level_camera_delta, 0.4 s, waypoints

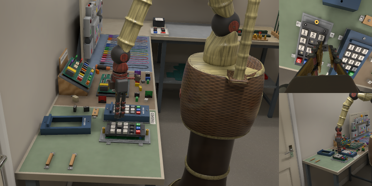R -61 705 1213, -1 100 1, -35 -1 94, 17. Base. Camera 797, 2 44 90, 100 -5 0

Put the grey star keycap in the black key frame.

R555503433499536499490
